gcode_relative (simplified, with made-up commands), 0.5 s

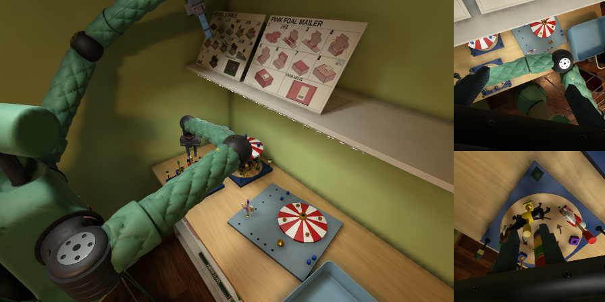R 773 225 163, -2 0 -100, 61 -79 -1, 30. L 740 -27 831, 12 -33 -94, -71 -69 15, 110. Base. Camera 88 -685 968, 60 55 -58, 66 -75 -4

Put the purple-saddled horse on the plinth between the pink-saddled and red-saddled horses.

T1 G91 G1 X-11.4 Y-82.6 Z46.0 A0.0 B-0.4 C-8.0 S30.1
T2 G91 G1 X-0.7 Y-1.3 Z0.3
